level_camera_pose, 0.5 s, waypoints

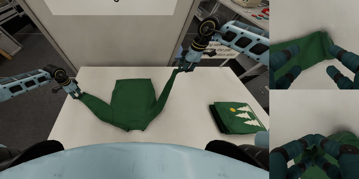R 277 369 371, 0 100 1, -14 1 -99, 0, tips 18 -5 131, 19 4 132, -19 8 130, -19 -8 130. L -404 556 319, -1 100 0, -61 -1 80, 40, tips 19 28 131, 19 -28 131, -19 -28 131, -19 28 131. Base. Head 0 57. Camera 638, 0 84 54, 100 0 0
R569592343500600501486501401000t500500500i500500500m500500500r500500500 L399639330499600500439499580040t500500500i500500500m500500500r500500500 B500500500 E500500

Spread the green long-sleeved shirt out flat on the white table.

R554584342500600503488503401000t501525484i500464471m500468478r500533477 L409631322500600500472500596040
